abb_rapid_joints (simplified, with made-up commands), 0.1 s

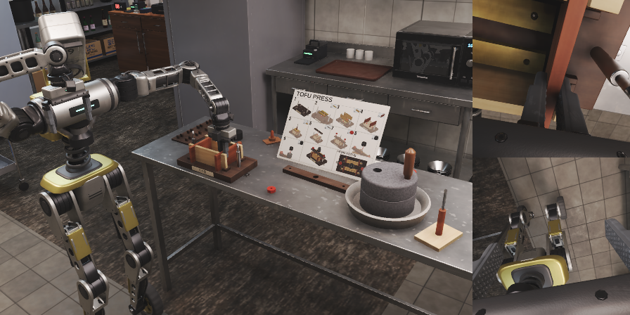R joints 150 42 -108 112 -42 98 -115, 302 -157 1260, 0 0 -100, 0 -100 0, 110. L joints 87 83 -101 107 -95 76 -63, 368 416 934, 0 0 -100, 100 3 0, 11. Torso joints 465. Base. Camera 1545 -788 1760, -61 66 -45, 75 65 -6
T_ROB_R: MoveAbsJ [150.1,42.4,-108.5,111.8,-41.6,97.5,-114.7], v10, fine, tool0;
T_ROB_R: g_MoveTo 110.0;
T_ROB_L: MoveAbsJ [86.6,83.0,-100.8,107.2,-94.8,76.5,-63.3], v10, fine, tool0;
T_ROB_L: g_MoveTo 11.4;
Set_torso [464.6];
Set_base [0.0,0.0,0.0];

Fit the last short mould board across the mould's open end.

T_ROB_L: MoveAbsJ [86.5,83.0,-100.9,107.2,-94.8,76.3,-63.3], v10, fine, tool0;
T_ROB_L: g_MoveTo 37.5;
Set_base [-0.1,0.0,0.0];
